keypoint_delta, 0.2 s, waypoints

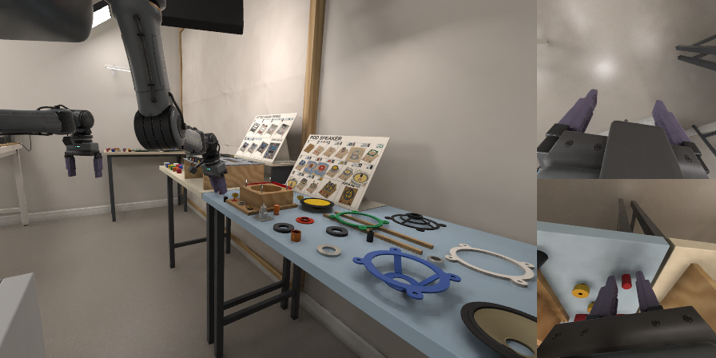R -192 235 999, 21 94 27, -80 0 60, 32. L -713 181 946, 0 100 0, 100 0 -1, 94. Camera 1055, 1 18 98, 100 -4 0

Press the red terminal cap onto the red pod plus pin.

R500501500475500520526500481 L500500500500500499500500499
